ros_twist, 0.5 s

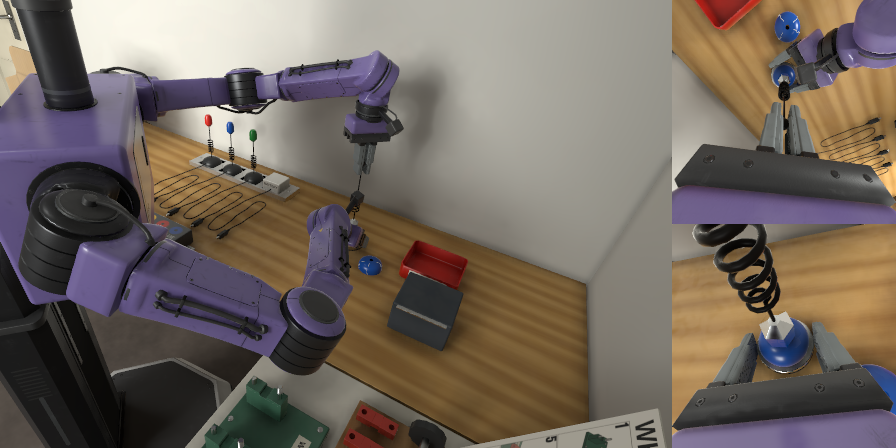R 580 50 19, 55 53 -64, 69 -72 0, 71. L 581 51 221, 0 0 -100, -100 2 0, 10. Base. Camera 194 -675 627, 35 74 -57, 93 -35 11

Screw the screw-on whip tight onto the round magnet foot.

right_twist: {linear: {x: 0.000, y: 0.000, z: 0.000}, angular: {x: 0.00, y: 0.00, z: 0.00}}
right_gripper: {position: 0.061}
left_twist: {linear: {x: 0.001, y: -0.001, z: -0.002}, angular: {x: 0.01, y: 0.00, z: 2.16}}
left_gripper: {position: 0.025}
cmd_vel: {linear: {x: 0.000, y: 0.000}, angular: {z: 0.000}}
